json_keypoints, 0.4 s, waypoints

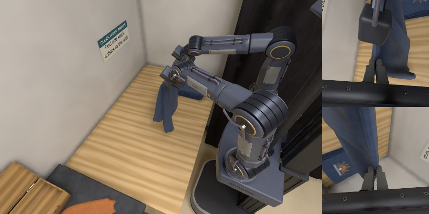R 539 -151 431, 57 -35 -74, 82 13 56, 5. L 511 21 431, 56 -40 -73, -82 -13 -56, 4. Base. Camera 195 613 980, 35 -58 -74, -88 -48 -5
{"right": {"points": [471.0, -109.3, 520.1, 528.9, -153.1, 423.7, 549.3, -149.8, 437.8]}, "left": {"points": [444.2, 69.2, 517.7, 501.8, 19.6, 424.1, 521.0, 22.7, 437.3]}, "base": [0.0, 0.0, 0.000]}

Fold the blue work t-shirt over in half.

{"right": {"points": [465.5, -110.2, 521.2, 523.7, -154.1, 425.4, 540.8, -151.3, 436.7]}, "left": {"points": [438.5, 69.4, 518.6, 496.5, 19.9, 425.4, 513.0, 22.5, 436.5]}, "base": [-0.1, -0.1, 0.001]}
